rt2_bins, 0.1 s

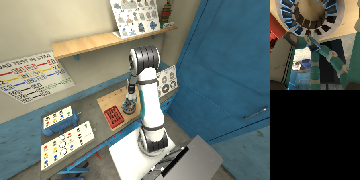R 433 -96 126, -17 17 -97, -96 -25 13, 15, tips 0 -17 146, 98 -32 140, 9 13 146, -8 12 146, -89 -29 145. Base. Camera 7 142 886, 55 -37 -75, -56 -83 0

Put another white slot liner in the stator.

0 125 127 123 128 128 121 254 128 128 128 127 128 128 128 128 128 128 128 128 128 128 128 128 128 128
